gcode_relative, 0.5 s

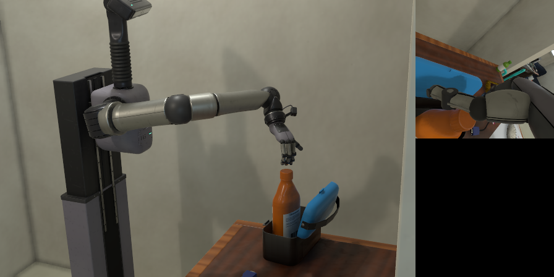R 624 -9 1009, 3 -2 -100, 68 -73 3, 35, tips 76 4 83, 17 53 105, 3 51 105, -10 53 102. Camera 1109 -1562 1595, -41 86 -30, 91 42 -4

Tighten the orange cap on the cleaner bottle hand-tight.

G91 G1 X9.4 Y-0.9 Z0.6 A-10.8 B-13.4 C8.9 S28.4
M100 (thumb) 11.5 6.0 -14.4
